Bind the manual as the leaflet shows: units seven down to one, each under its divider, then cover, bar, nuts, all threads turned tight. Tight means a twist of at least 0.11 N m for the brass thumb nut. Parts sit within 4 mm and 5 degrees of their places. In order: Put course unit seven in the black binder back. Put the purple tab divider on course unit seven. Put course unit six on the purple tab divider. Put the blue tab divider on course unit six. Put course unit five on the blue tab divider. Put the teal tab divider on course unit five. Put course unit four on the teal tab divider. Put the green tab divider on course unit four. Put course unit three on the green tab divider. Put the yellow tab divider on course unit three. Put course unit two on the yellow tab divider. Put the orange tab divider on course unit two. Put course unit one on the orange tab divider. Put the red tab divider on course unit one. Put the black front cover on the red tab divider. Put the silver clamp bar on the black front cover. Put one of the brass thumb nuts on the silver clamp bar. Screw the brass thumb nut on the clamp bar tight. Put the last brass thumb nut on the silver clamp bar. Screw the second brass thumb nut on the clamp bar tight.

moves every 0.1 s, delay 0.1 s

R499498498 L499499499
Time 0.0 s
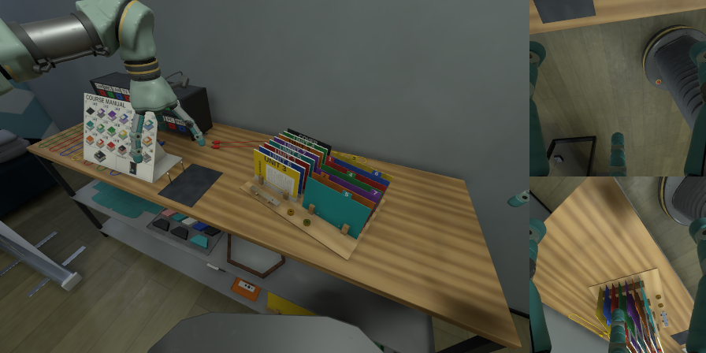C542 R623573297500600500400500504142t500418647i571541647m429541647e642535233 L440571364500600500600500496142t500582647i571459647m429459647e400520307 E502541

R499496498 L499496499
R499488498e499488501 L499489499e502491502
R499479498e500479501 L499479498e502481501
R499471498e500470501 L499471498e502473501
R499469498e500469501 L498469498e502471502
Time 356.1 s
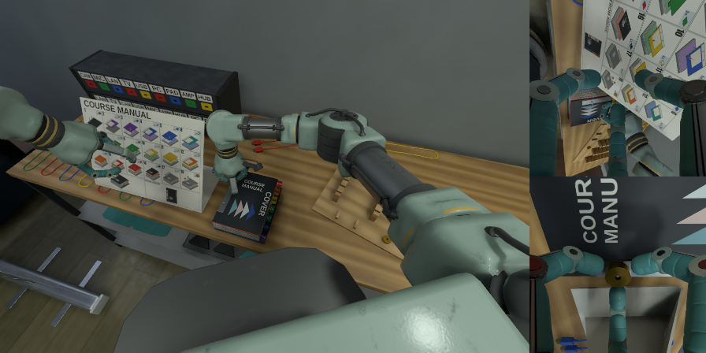C553 R474646356501600500432500426030t500476633i520511632m480511633e539575333 L408602343526589537455477586040t500528647i524486646m476486646e361554258 E487552

R501498499500428500500
R501498499500428501500
R501499498500428501500e499507498
R501499499500428501500
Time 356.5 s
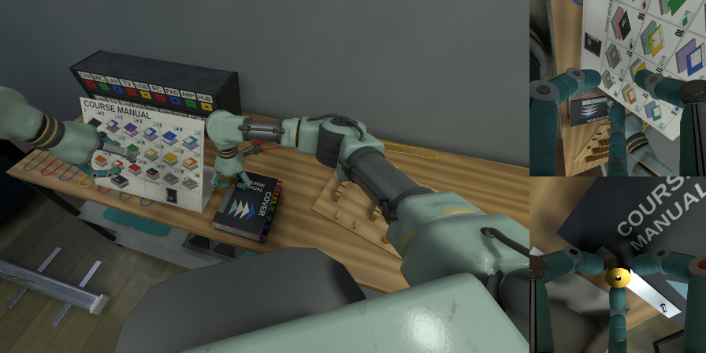C553 R474646356501600500495500400030t500476633i520511632m480511633e539578332 L408602343526589537455477586040t500528647i524486646m476486646e361554258 E487552

R501498499501428500500
R501498499501428500500
R501498499501428500500
R501499499500429500500
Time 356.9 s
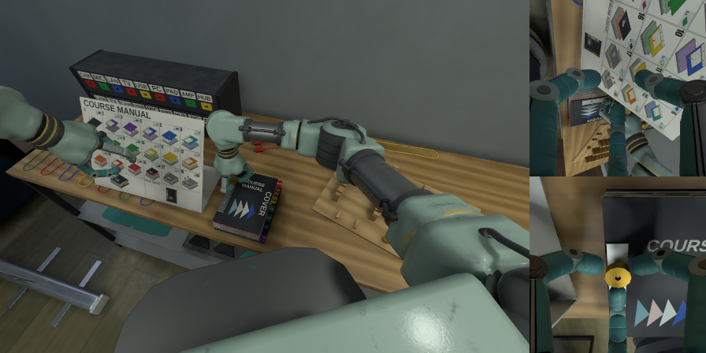C553 R474646356500600501574500433030t500476633i520511632m480511633e540580331 L408602343526589537455477586040t500528647i524486646m476486646e361554258 E487552

R502499499500440500500
R502499499500461500500
hold
hold
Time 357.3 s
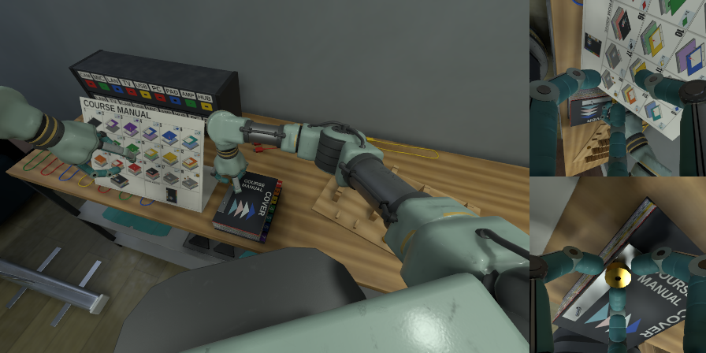C553 R474646356500600500599500487030t500476633i520511632m480511633e540582331 L408602343526589537455477586040t500528647i524486646m476486646e361554258 E487552

hold
hold
Rt500505500i497498500m504498500
Ri496498500
Rt500505500i496498500m504498500
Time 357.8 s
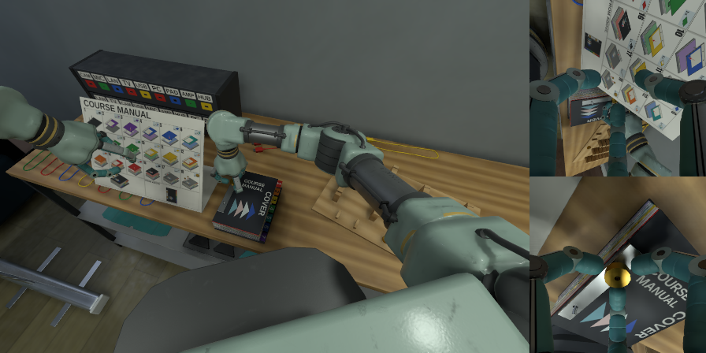C553 R474646356500600501600500490029t500477633i520511632m481511633e540582331 L408602343526589537455477586040t500528647i524486646m476486646e361554258 E487552

R501498499499500500500t500501499i497499499m503498499
Rt500507495i490494493m511494493
R500498499499503500500t500513491i482490486m518490486
R500498499500522500500t500515490i481489484m520489483
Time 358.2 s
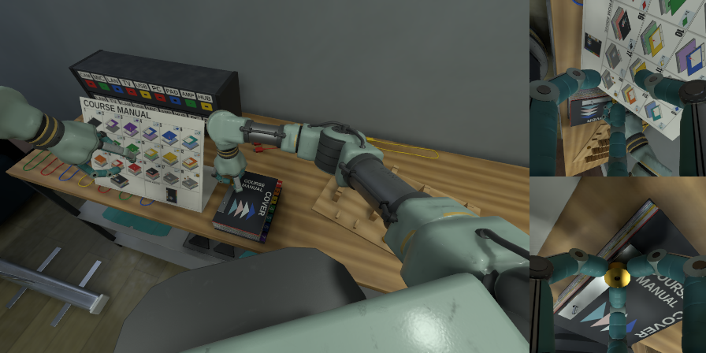C553 R474646356500600500600500490020t500481632i516509632m485509632e540582331 L408602343526589537455477586040t500528647i524486646m476486646e361554258 E487552

R500497499500543500500t500512492i484490487m517490486
R500497499501560500500t500510494i486491490m514490489
R501497500501568500500t500509495i488492491m512490490
R501497500501571500500t500507496i489493493m511491492
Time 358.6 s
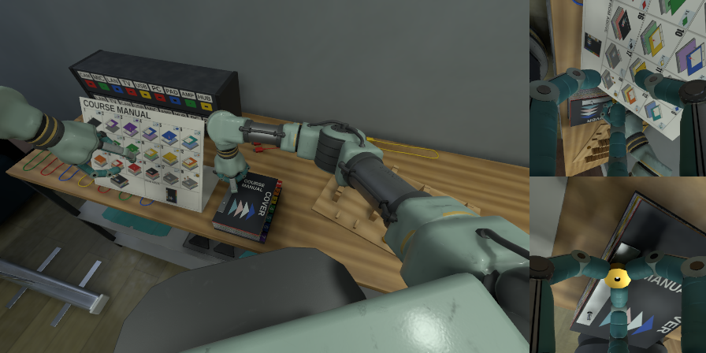C553 R474646356500600500590500457017t500483631i514509631m487509631e540581331 L408602343526589537455477586040t500528647i524486646m476486646e361554258 E487552

R501497500500571501500t500506496i490493493m509492493
R501497500500572501500i492494494m508493493
R501497500500572500500t500505497i493495495m507494494
R501497500500572500500t500505497m506494495
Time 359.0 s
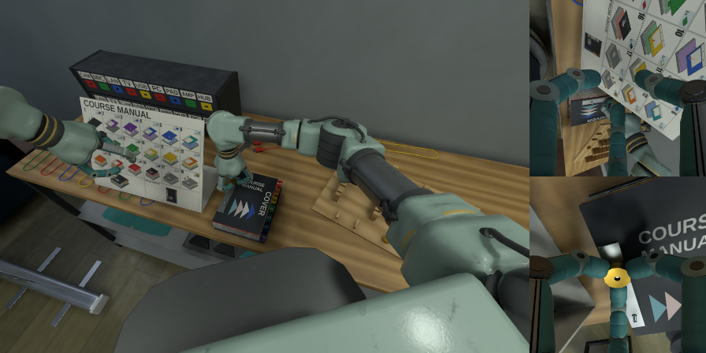C553 R474646356500600500535500406018t500482631i515509631m486509631e540579332 L408602343526589537455477586040t500528647i524486646m476486646e361554258 E487552

R501498500500572500500i493495495
R501498500500572500500t500504497
R501498500500572500500
R501497500500572500500
